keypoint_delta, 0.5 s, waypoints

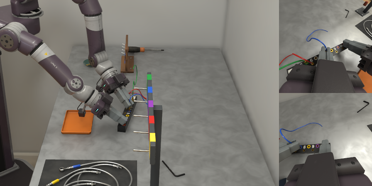R -46 909 1472, 79 60 -8, -9 0 -100, 0. L -26 895 1570, 56 60 -57, -71 0 -70, 6. Camera 952, 1 47 88, 100 -2 0

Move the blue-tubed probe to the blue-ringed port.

R495509502496504500496504500 L499517500503502505495502497
